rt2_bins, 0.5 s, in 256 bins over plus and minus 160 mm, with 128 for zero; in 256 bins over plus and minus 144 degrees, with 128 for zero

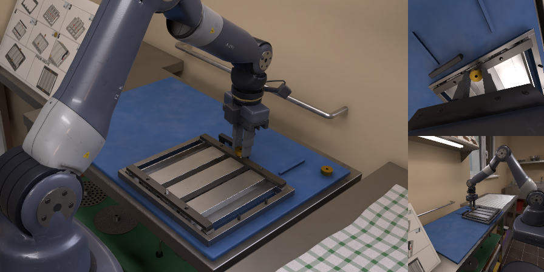R 560 29 73, 0 0 -100, -22 -98 0, 27. Base. Camera -200 -623 694, 60 61 -51, 73 -68 5

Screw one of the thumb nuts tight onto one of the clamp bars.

0 128 128 127 128 128 128 218 128 128 128
